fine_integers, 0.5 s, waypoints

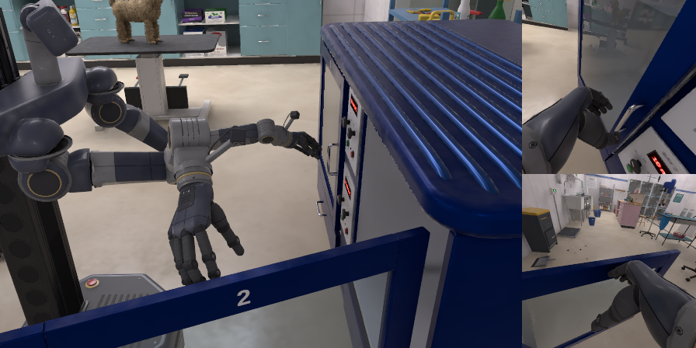R 490 -514 887, 44 -29 -85, -32 -93 15, 94, tips 15 -9 124, 21 99 126, 4 102 125, -12 102 122, -27 98 105. L 748 434 636, 76 -14 -64, -18 -98 0, 47, tips 15 -16 125, 21 -77 125, 4 -78 125, -12 -78 122, -28 -80 109. Camera 558 -1093 1353, -1 89 -46, 100 0 -2
49050,-51378,88682,27889,-4112,7309,9443,1493,-883,12405,2098,9892,12632,394,10229,12540,-1249,10232,12162,-2713,9816,10547,74845,43398,63635,27668,-2448,12948,4658,1450,-1609,12483,2081,-7750,12548,354,-7784,12540,-1217,-7813,12161,-2807,-8007,10909

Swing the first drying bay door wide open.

48796,-47104,88829,28303,-3854,7334,9439,1496,-889,12407,2133,10302,12500,397,10196,12528,-1247,10257,12169,-2815,10126,10434,78074,42512,62227,27668,-2449,12949,3318,1456,-2445,12488,2080,-7032,12550,356,-7065,12541,-1216,-7100,12165,-2721,-7234,10910
